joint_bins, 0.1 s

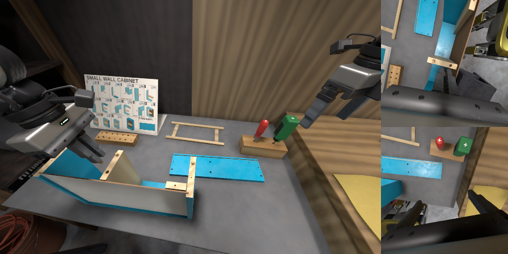R joints 121 73 -99 114 107 -105 -153, 359 -330 341, 0 0 -100, 26 -97 0, 109. L joints 120 77 -106 135 -68 84 -37, 293 226 279, -2 -23 -97, -100 8 0, 6. Torso joints 464. Base. Head 0 44. Camera 122 0 541, 72 0 -70, 0 -100 0

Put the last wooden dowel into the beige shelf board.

128 128 128 128 128 128 128 253 127 128 130 133 128 126 122 0 128 128 128 128 128 128
